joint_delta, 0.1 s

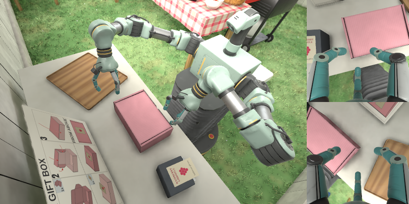R joints 107 35 -83 69 -108 112 -94, 605 -189 944, 13 34 -93, 14 -94 -32, 91, tips 0 -55 147, 45 26 147, -46 26 147. L joints 109 34 -75 124 -129 115 -23, 455 88 946, 46 -15 -88, 18 -95 26, 65, tips 0 42 146, 35 -20 146, -35 -20 146. Torso joints 151. Base. Camera 781 298 1534, -41 -43 -81, -81 58 10

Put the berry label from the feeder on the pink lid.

R498520513521529489380499t500502499i498498499m502499499 L479614521552485472455489t500494499i492505498m508505499 B500500500
